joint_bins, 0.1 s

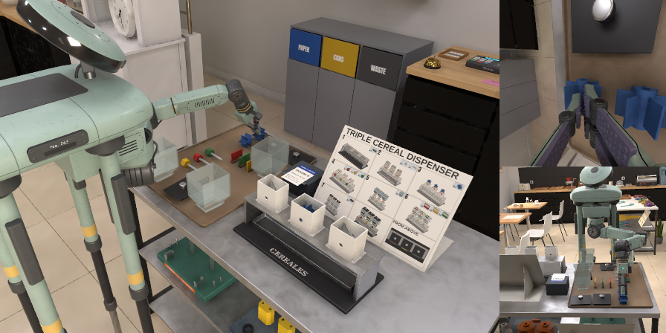R joints -59 88 82 89 106 72 60, 893 141 60, 50 -1 -87, -87 1 -50, 2. Torso joints 611. Base. Camera -250 -961 892, 59 59 -54, 71 -71 0

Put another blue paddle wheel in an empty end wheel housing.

128 131 124 130 126 133 127 0 127 128 128 128
